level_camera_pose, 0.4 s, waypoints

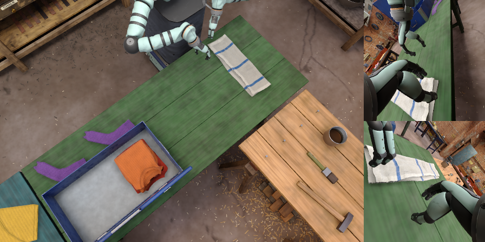R 142 1387 846, 0 100 -1, 91 0 -42, 48, tips 13 9 104, 18 69 105, 3 70 105. L 196 1386 997, 0 100 0, 14 0 99, 47, tips 12 -9 104, 18 -69 105, 3 -70 105. Base. Camera 1470, 2 95 31, 100 -2 0
R535847461500600499591500458048t500500500i500500500m500500500 L549846499500600500514500599047t500500500i500500500m500500500 B500500500

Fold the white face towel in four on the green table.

R553850487500600500589500455048m500501500 L574850502500600500478500598048
